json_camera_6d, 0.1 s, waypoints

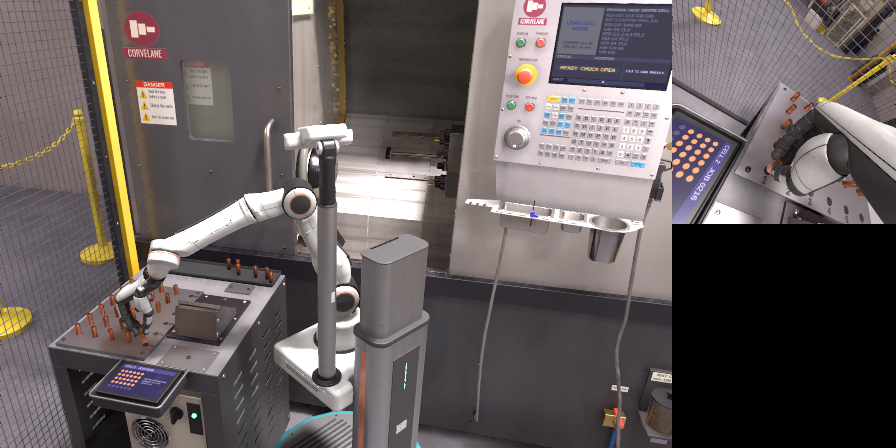R -603 324 1608, 8 92 39, -95 -5 31, 5, tips 22 53 176, 34 78 178, 9 80 177, -15 61 79, -31 59 72. Base. Camera 1863, 1 -92 -40
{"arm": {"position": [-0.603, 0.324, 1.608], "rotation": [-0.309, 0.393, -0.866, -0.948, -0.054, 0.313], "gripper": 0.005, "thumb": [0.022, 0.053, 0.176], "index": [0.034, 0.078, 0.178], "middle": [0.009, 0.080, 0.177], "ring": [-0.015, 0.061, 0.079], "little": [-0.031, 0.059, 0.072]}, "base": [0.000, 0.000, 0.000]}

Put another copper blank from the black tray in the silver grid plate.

{"arm": {"position": [-0.602, 0.327, 1.610], "rotation": [-0.309, 0.388, -0.868, -0.948, -0.056, 0.312], "gripper": 0.000, "thumb": [0.023, 0.065, 0.172], "index": [0.032, 0.071, 0.176], "middle": [0.009, 0.073, 0.174], "ring": [-0.015, 0.062, 0.079], "little": [-0.031, 0.059, 0.072]}, "base": [0.000, 0.000, 0.000]}
